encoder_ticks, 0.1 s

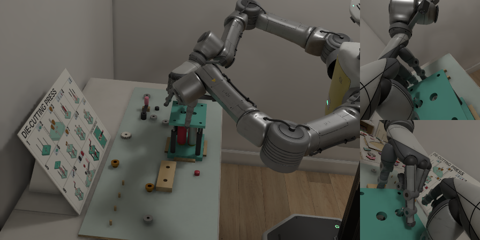R joints 91 49 -84 112 56 -37 61, 660 60 170, 10 27 -96, 69 67 26, 69, tips 9 -7 134, 16 109 135, 7 47 80, -11 44 72. L joints 76 66 -60 106 124 -50 -33, 625 116 172, 1 -29 -96, -15 95 -29, 76, tips 8 14 132, 16 -109 135, 6 -47 80, -11 -44 72. Torso joints 587. Base. Camera 561 1493 958, 6 -86 -51, -99 -10 5
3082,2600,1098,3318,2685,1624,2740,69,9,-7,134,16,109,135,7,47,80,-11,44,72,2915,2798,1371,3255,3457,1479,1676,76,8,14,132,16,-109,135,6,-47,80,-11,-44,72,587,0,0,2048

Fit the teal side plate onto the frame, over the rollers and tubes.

3079,2598,1093,3323,2661,1621,2782,54,13,18,136,16,108,135,7,47,81,-11,44,72,2913,2784,1373,3247,3464,1474,1668,61,13,-18,137,16,-108,135,6,-47,80,-11,-44,72,586,0,0,2048
